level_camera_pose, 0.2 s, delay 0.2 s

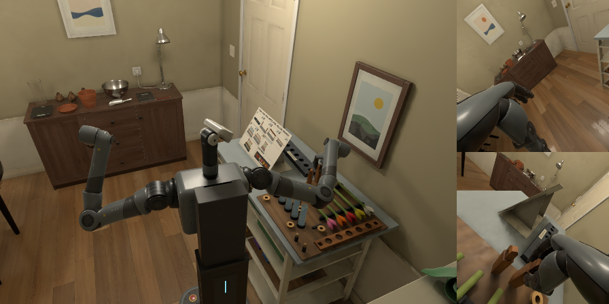R 532 1063 1392, 0 100 0, -47 0 88, 19, tips 17 30 123, 25 65 124, 6 65 124, -13 42 58. L -598 850 1196, 0 100 0, 28 0 -96, 96, tips 17 13 122, 29 -106 123, 6 -107 125, -18 -107 121. Base. Camera 1186, 0 56 83, 100 0 0
R633766598500600500453500588019t500500500i500500500m500500500r500500500 L350712549500600500528500404096t500500500i500500500m500500500r500500500 B500500500

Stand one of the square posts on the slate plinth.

R633746598500600500453500588004t501518495i499491497m500491497
